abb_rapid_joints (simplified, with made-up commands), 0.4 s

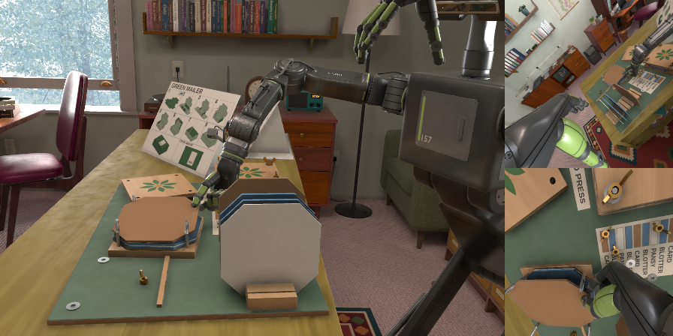R joints 101 39 -120 85 85 -41 -149, 652 -213 77, 87 30 -39, -37 -14 -92, 0, tips 16 40 123, 17 53 125, 7 45 62, -10 43 56, -22 42 51. L joints 114 41 -56 83 96 -105 14, 461 203 460, 0 0 -100, -83 56 0, 96, tips 15 12 123, 21 -106 124, 4 -106 125, -13 -107 122, -28 -104 102. Torso joints 396. Base. Camera 998 764 508, -43 -85 -31, -90 44 2
T_ROB_R: MoveAbsJ [101.4,39.5,-120.1,84.7,84.9,-41.5,-148.9], v10, fine, tool0;
T_ROB_R: g_MoveTo 0.0;
T_ROB_R: Set_thumb [15.7,39.7,123.1];
T_ROB_R: Set_index [17.4,53.4,125.2];
T_ROB_R: Set_middle [6.7,45.1,62.5];
T_ROB_R: Set_ring [-9.9,43.0,56.0];
T_ROB_R: Set_little [-21.9,41.9,50.7];
T_ROB_L: MoveAbsJ [114.3,41.1,-56.0,82.6,95.6,-104.9,14.5], v10, fine, tool0;
T_ROB_L: g_MoveTo 96.0;
T_ROB_L: Set_thumb [15.0,12.0,123.1];
T_ROB_L: Set_index [21.1,-105.6,124.2];
T_ROB_L: Set_middle [4.0,-106.2,125.3];
T_ROB_L: Set_ring [-12.5,-106.9,121.5];
T_ROB_L: Set_little [-28.1,-104.4,102.2];
Set_torso [396.2];
Set_base [0.0,0.0,0.0];

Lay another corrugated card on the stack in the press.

T_ROB_R: MoveAbsJ [100.8,40.0,-119.3,84.7,86.8,-41.4,-149.8], v20, fine, tool0;
T_ROB_R: Set_thumb [15.9,35.8,123.3];
T_ROB_R: Set_index [17.9,55.8,124.7];
T_ROB_R: Set_middle [6.7,45.1,62.4];
T_ROB_R: Set_ring [-10.0,42.8,55.9];
T_ROB_R: Set_little [-21.6,41.9,50.6];
